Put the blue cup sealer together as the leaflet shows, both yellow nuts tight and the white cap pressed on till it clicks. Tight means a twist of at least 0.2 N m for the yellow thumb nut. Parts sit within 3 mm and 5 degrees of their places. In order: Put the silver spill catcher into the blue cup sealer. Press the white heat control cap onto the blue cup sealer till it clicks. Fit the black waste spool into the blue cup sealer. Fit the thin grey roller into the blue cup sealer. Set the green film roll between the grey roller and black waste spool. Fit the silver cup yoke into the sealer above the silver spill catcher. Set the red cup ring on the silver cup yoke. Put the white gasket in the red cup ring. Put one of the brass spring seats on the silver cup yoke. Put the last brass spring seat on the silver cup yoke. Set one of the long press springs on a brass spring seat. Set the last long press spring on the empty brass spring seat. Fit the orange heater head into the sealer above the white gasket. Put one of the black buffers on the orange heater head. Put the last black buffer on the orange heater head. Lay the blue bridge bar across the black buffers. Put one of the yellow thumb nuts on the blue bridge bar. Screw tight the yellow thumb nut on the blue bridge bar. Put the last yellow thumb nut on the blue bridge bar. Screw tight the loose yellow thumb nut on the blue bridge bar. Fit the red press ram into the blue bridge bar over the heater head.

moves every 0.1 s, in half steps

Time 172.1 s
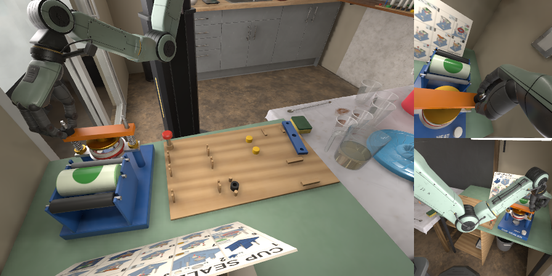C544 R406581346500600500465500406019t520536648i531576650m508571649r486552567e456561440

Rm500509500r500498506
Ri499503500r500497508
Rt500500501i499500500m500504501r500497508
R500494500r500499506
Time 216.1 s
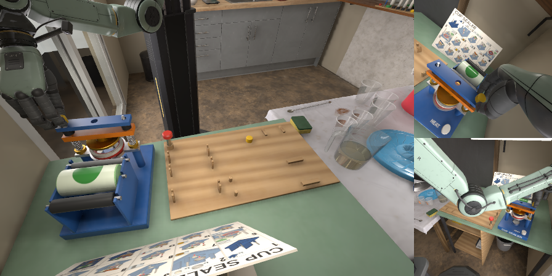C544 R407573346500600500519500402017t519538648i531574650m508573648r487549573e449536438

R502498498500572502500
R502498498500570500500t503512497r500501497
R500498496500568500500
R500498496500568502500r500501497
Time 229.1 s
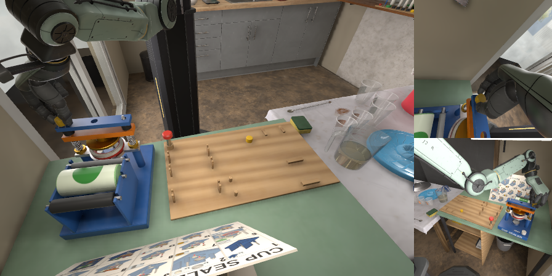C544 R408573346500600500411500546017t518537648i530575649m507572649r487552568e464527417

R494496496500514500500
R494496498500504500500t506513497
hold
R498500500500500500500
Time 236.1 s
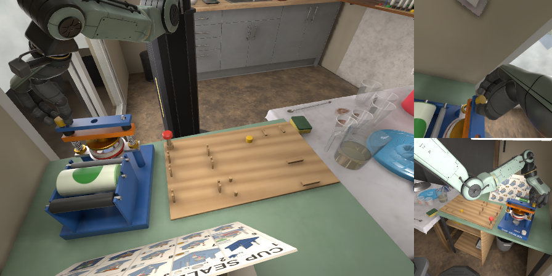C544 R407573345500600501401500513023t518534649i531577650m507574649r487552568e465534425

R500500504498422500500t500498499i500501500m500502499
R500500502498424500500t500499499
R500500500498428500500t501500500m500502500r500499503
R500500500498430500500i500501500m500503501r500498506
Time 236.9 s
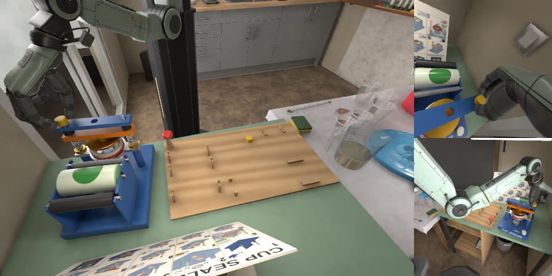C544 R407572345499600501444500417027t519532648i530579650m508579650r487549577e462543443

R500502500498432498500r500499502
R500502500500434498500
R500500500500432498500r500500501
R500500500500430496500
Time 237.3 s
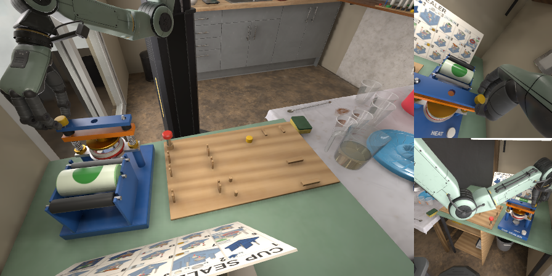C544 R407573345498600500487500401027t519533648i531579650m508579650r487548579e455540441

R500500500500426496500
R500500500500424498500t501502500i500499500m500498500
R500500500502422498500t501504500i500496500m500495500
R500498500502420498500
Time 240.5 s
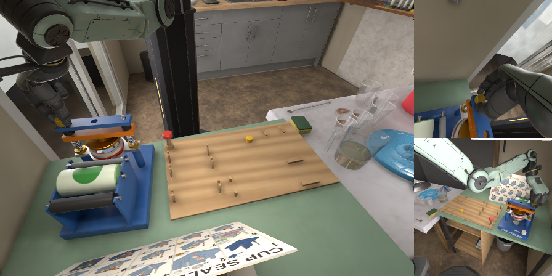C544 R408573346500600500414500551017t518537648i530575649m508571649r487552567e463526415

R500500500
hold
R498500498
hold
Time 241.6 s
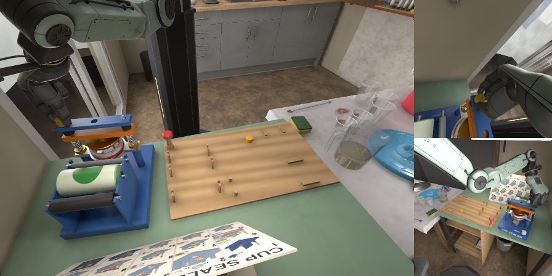C544 R408573346500600500414500551017t520537648i531575650m508571649r487552567e464526415

hold
Rt503511497i499494498m500498499
R496498498500498500500t502505499i500497499m500499500
R492498496500492500500t500499500i500500501m500499500
R494498496500476500500i500501500m500501500
R496498496500460500500t501500500
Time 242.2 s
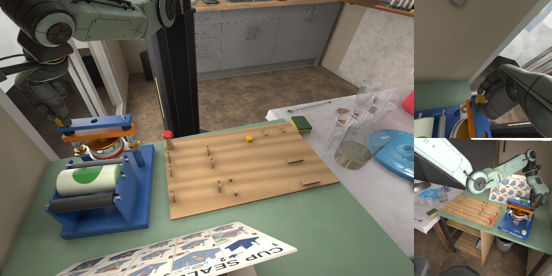C544 R408573346500600500410500543020t519535648i531576650m507572649r487552567e464528417

R498500498500442500500t501500500i500502500m500501500
R498500500500426500500t501500500i500503500m500501500
R500500502500420500500t500499499m500502499
R500502502498422500500m500503499
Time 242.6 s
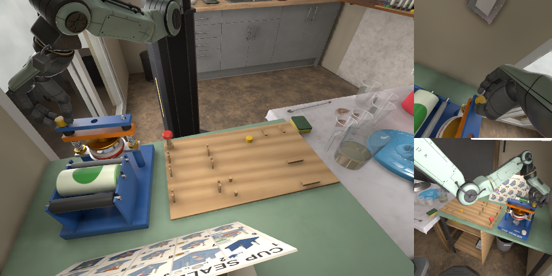C544 R407572345500600501400500492024t520533649i531578650m508574649r487552567e466537430

R500502502498426500500m500501500
R500502502498428500500
R500502500498430500500
R500500500500432498500
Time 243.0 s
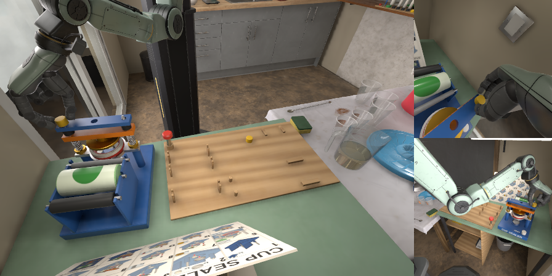C544 R407573345499600500420500440025t520533648i531579650m508575649r487552567e465542440

R500500502500434498500
R500502502498434498500
R500502500498432498500
R500500500500432498500m500502500r500499502
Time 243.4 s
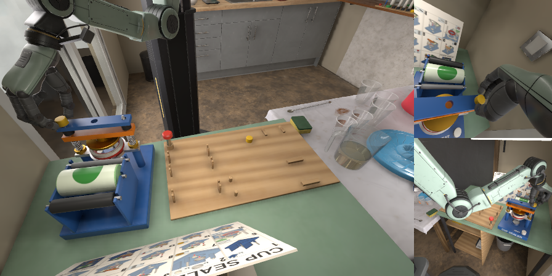C544 R407573345499600500454500411025t519533648i531579650m508575649r487552567e460542443

R500500500500432498500m500503500r500498506
R500500500500432498500t500500501m500503500
R500500500500428498500m501502501r500499507
R500500500500426496500t500499501r500499508
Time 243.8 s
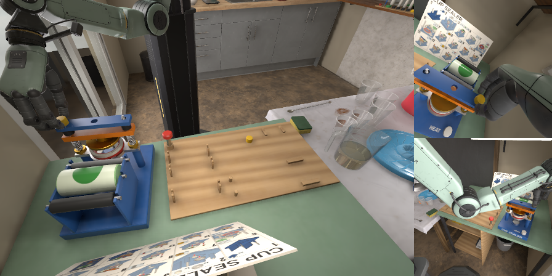C544 R407573345498600500513500401027t519533649i531579650m508579649r487550574e451538439

R500500502502422496500t500502500i500497500m500497500r500499506
R500500502502420498500t500506500i500496500m500495500
R502500500500424498500i500496500m500495500
R502498500500434496500t500505500i500501500m500496500
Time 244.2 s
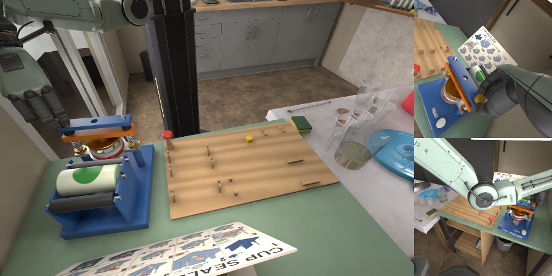C544 R407573345499600499566501425020t520536649i531576650m508575650r487549579e440526429

R502498500502460498500t500502499i500499499m500500499
R502498502502506498500t500507498i499496499m500498499r500500498
R502498502502544498500t501510497i499493499m500497498r500500496
R502498502500568500500t501509498i499495499
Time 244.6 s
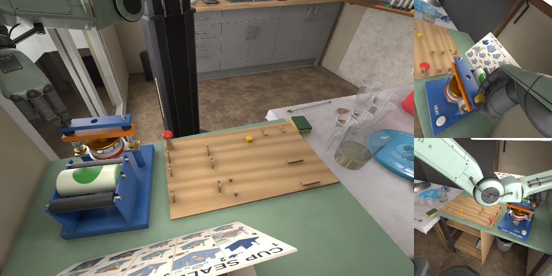C544 R407573345500600500567500426018t519537648i531576650m508573649r487549577e439525428

R502498500500578500500t502509498i499495499m500496499r500500497
R502498500500580500500t502511497i499494498r500500497
R502500500498578502500m500496499r500500497
R502500500498574502500t503513496i499493498m499495498r500500497
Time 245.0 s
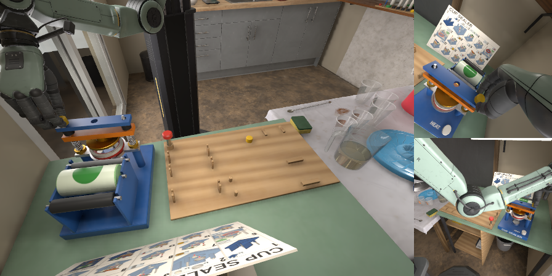C544 R407573346500600500514500401017t518537648i531575650m508572649r487549573e451537439

R502498498500570500500r500501497
R502498498500570500500r500501497
R502500498500568502500
R502498496500568502500t504513497r500501498
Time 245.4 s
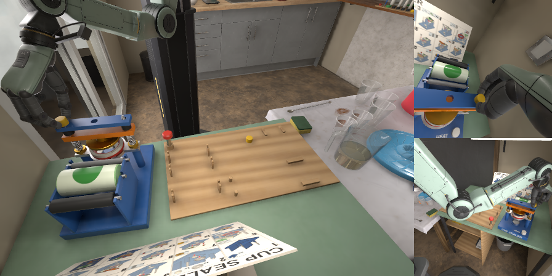C544 R407573346501600500461500408017t518537648i531575650m507571649r487550570e460542443

R502498496500568502500
R502498496500568502500
R500498496500568502500m500497499r500501499
R500498496500568502500
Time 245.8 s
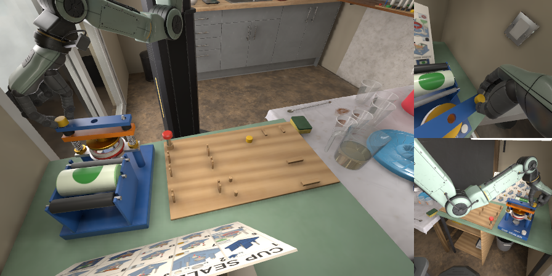C544 R407573346500600500420500440017t518537649i530574650m507571649r487551568e465542441

R500498496502570502500
R500498494502574500500
R498498494500576500500
R498498496502578502500
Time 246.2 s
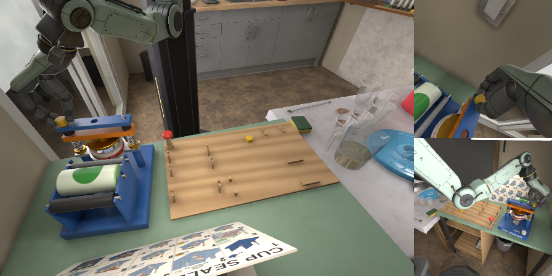C544 R408573346501600499400501491017t517537649i530574650m507571649r487551568e466538431

R498498496502582502500
R498498494502574500500
R498498496502562500500
R496498498502540500500t507514497
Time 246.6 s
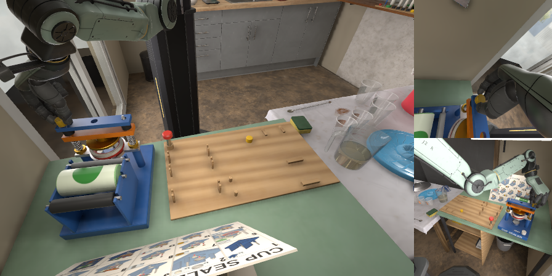C544 R408573346500600500408500540017t517537648i530574650m507572649r487551568e464528417

R496498498502518500500
hold
hold
R498500500
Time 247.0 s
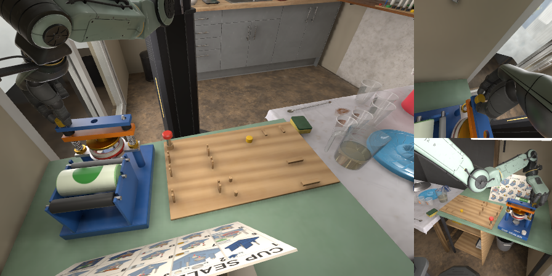C544 R408573346500600500414500551017t517537649i530574650m507572649r487551568e463525415

hold
hold
hold
R496500498500496500500t505511497i499495499m500497499
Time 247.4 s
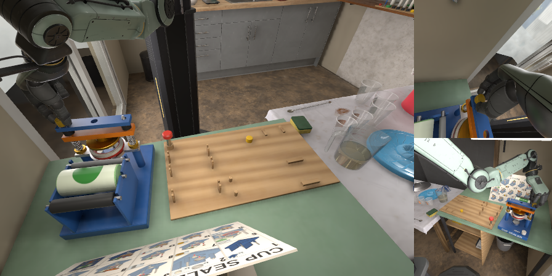C544 R408573346500600500414500551017t518537649i531575650m507571649r487551568e463526415

R494498496500490500500t502504499i500498499m500499499
R494498496500478500500t500499500i500500499m500501500
R496498496500460500500i500501500
R498500498500440500500m500501500
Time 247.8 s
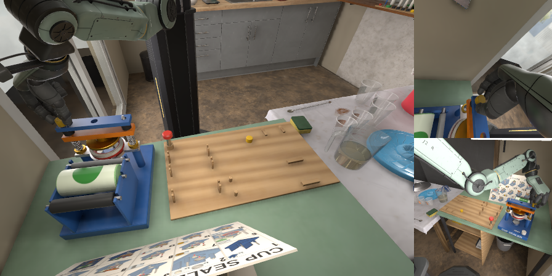C544 R408573345500600500406500535020t517535649i531575649m507573649r487551568e464529419

R498500500500426500500t501500500i500502501m500501500
R500500502500422500500t500499500i500503500m500502500
R500500502498420500500t501503499i500499500m501502500r500498506
R500502502498422500500i500495500r500497512
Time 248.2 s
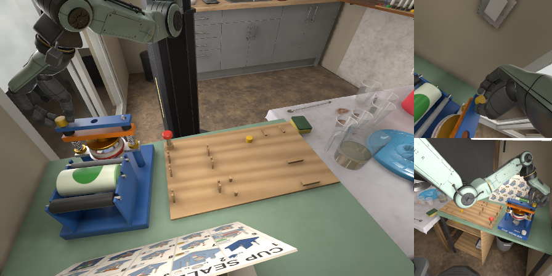C544 R407572345500600501403500477023t519534649i531577650m508575649r487551569e466539433

R500502502498426500500i500496500
R498500502498432500500t500501500i500495500
R498500502500440500500t500504499i500498499m500499500
R498500500500460500500t501516496i499493498m500494498r500500498
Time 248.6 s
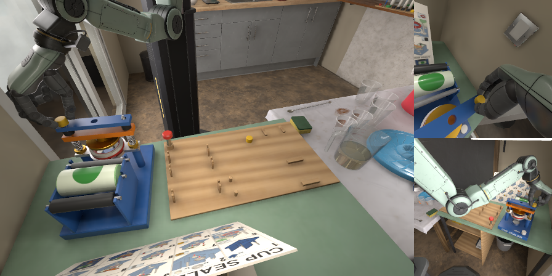C544 R407572345499600501427500431021t520534649i531573650m508576649r487548580e464542441

R500502500498496500500t502527491i498489496m499489496r500500496
R500502500498526500500t502531489i498486495m499488495
R498500500500536498500m499490496r500500496
R498500498500538498500t503530489i497485494m500489495r500500497
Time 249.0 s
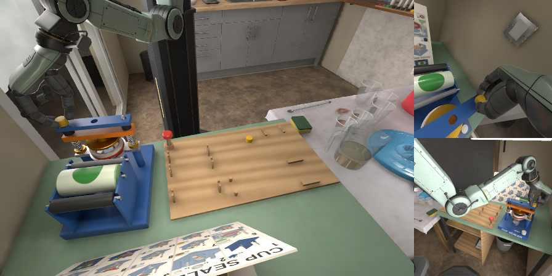C544 R408572346500600500421500439016t519537648i531572650m508573648r487548575e465542441

R498500498500538500500i497486495r500500497
R496500500500538500500t505530489r500501497
R498500500502538500500
R498500500502538500500r500501497
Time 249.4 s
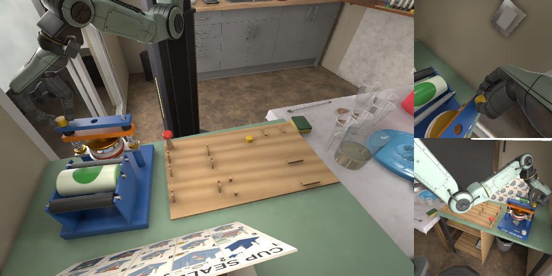C544 R408572345500600499408500460016t518537648i531571649m508573648r487549572e466541437

R498500500500538500500
R498500500500538500500r500501497
R498500500502538500500
R498500500502536500500
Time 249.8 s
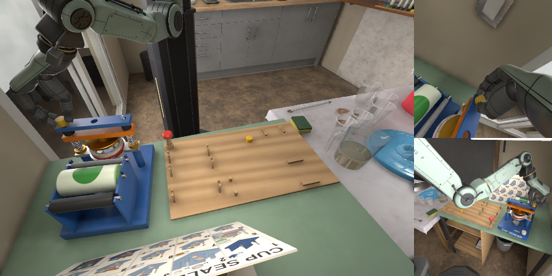C544 R408572345500600499401500487016t518537648i531571649m508573649r487550568e466538431

R498500500502536500500t506530489r500501499
R498500500500538500500
R498500500500538500500
R498500502502538500500
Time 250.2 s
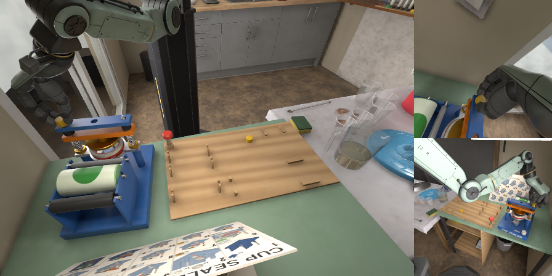C544 R408572345500600499402500518016t517537648i531571649m509573649r487551567e466533424

R498500502502538500500t509530489
R498500502500538500500
R498500502500538500500
R498500502502532500500
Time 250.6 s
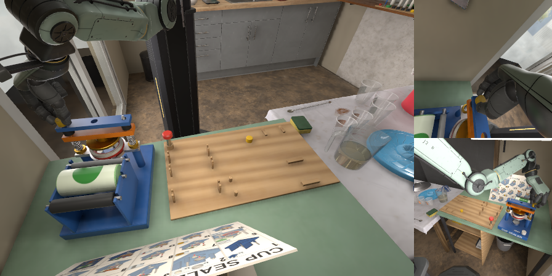C544 R408573345499600499410500544016t517537648i531571649m509573649r487551567e464527417

R498500502502518500500
hold
Rt510530489
hold
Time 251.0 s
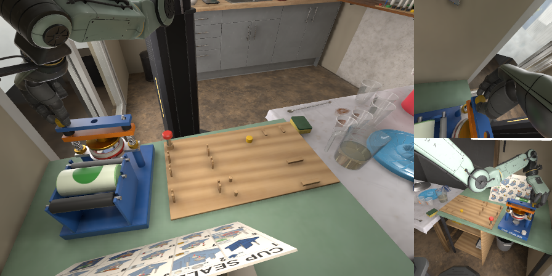C544 R408572345499600500414499551016t517537648i531571649m509573649r487551567e463525415

R498500502500500498500t507519494i498492497m499492497
R498500502500498498500t501503500i500499500m500499500
R498500502500490500500t500499500i500501500m500501500
R500500500500472500500
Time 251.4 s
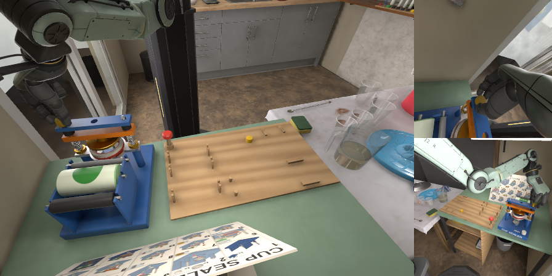C544 R407572345500600500410500545020t517534649i532572650m508574649r487551567e463526416

R500502500500454500500i500501500m500501500
R500502502500436500500t500500499i500501500m500501500
R500500502500424500500t500497500i500504500m500504500
R500500502500422500500m500505500
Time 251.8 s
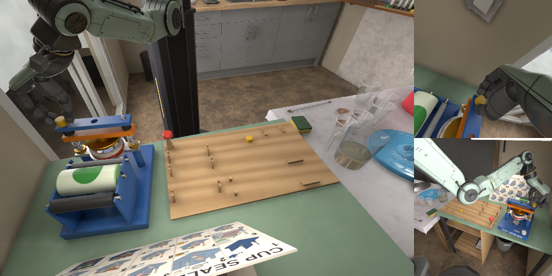C544 R407573345500600501400500502023t517533648i531574650m508576649r487551567e466536427

R500500502498422500500t502501500i499499500m500499501r500497513
R500502500498424500500i499496500
R502500500498426500500
R502500500498434500500i500496500m500495500
